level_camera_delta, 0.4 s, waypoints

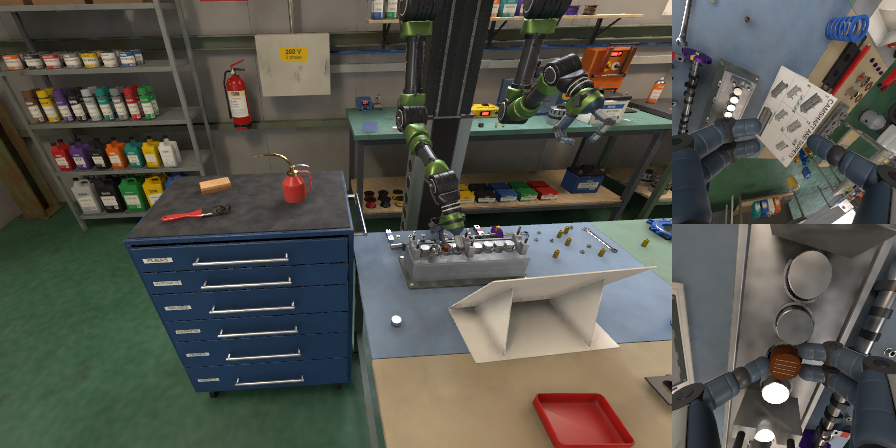R 372 701 880, 0 100 0, -38 0 93, 26, tips 0 -21 130, 12 22 131, -12 21 130. L 708 337 908, -2 90 -43, 46 -38 -80, 44, tips 0 31 129, 12 -30 131, -12 -30 131. Base. Camera 802, -1 56 83, 100 2 0

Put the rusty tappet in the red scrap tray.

R500500500500500500498t500501499i500499499m500498499 L500500500500500500501t500500500i500500500m500500500 B500500500
